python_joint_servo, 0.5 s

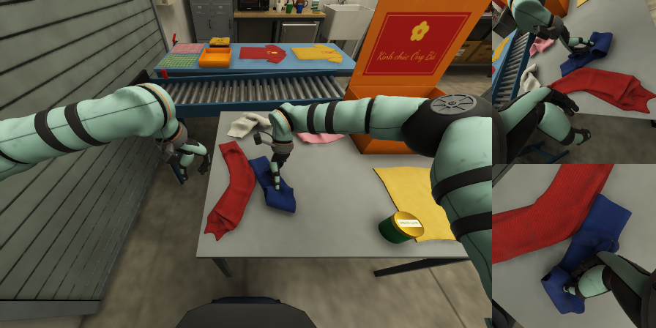R joints 108 39 -106 74 -82 98 -167, 481 -94 39, -89 -3 -46, 46 2 -89, 2, tips 14 32 105, 18 48 106, 2 47 105. L joints 87 65 -59 117 115 -97 56, 475 140 121, -24 24 -94, -66 67 34, 36, tips 13 -15 105, 18 -63 105, 4 -64 105. Torso joints 151. Base. Head 0 36. Camera 212 1 476, 64 0 -77, 0 -100 0
right.servo_j([1.893, 0.681, -1.858, 1.291, -1.423, 1.704, -2.909])
right.gripper.move(0.002)
right.move_thumb(0.014, 0.032, 0.105)
right.move_index(0.018, 0.048, 0.106)
right.move_middle(0.002, 0.047, 0.105)
left.servo_j([1.510, 1.126, -1.021, 2.035, 2.008, -1.687, 0.971])
left.gripper.move(0.036)
left.move_thumb(0.013, -0.015, 0.105)
left.move_index(0.018, -0.063, 0.105)
left.move_middle(0.004, -0.064, 0.105)
torso.move(0.151)
base.move(0.000, 0.000, 0.000)
head.move(0.001, 0.621)

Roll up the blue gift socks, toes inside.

right.servo_j([1.901, 0.719, -1.844, 1.354, -1.430, 1.653, -2.819])
right.gripper.move(0.021)
right.move_thumb(0.013, 0.022, 0.105)
right.move_index(0.018, 0.056, 0.106)
right.move_middle(0.004, 0.056, 0.105)
left.move_thumb(0.013, -0.015, 0.104)
left.move_index(0.018, -0.064, 0.105)
left.move_middle(0.003, -0.064, 0.105)
